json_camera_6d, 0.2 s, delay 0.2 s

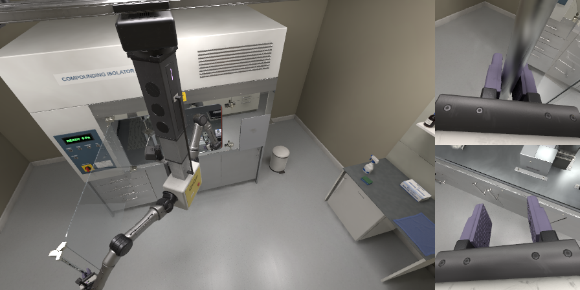R -110 11 2140, -57 4 82, 70 -51 51, 50. L -846 823 1325, -65 -40 64, 75 -47 46, 17. Base. Camera 1722, -2 -72 -69
{"right": {"position": [-0.110, 0.011, 2.140], "rotation": [-0.436, -0.861, -0.262, 0.696, -0.507, 0.509], "gripper": 0.050}, "left": {"position": [-0.846, 0.823, 1.325], "rotation": [-0.116, -0.785, -0.609, 0.750, -0.471, 0.464], "gripper": 0.017}, "base": [0.000, 0.000, 0.000]}

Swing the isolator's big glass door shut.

{"right": {"position": [-0.113, 0.012, 2.141], "rotation": [-0.430, -0.862, -0.268, 0.696, -0.506, 0.510], "gripper": 0.050}, "left": {"position": [-0.849, 0.823, 1.326], "rotation": [-0.118, -0.782, -0.612, 0.754, -0.472, 0.457], "gripper": 0.012}, "base": [-0.035, -0.025, 0.004]}
